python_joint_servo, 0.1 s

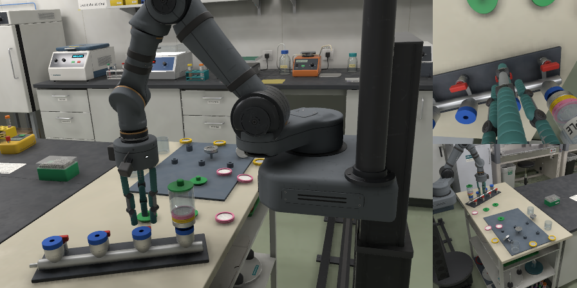R joints -54 54 30 127 -7 27 28, 452 124 86, 1 0 -100, -58 -81 0, 37. Torso joints 772. Base. Camera -25 944 564, 30 -90 -31, -95 -30 -6
arm.servo_j([-0.940, 0.950, 0.520, 2.215, -0.119, 0.463, 0.496])
arm.gripper.move(0.037)
torso.move(0.772)
base.move(0.000, 0.000, 0.000)

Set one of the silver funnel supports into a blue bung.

arm.servo_j([-0.842, 0.973, 0.469, 2.232, -0.127, 0.505, 0.362])
arm.gripper.move(0.067)
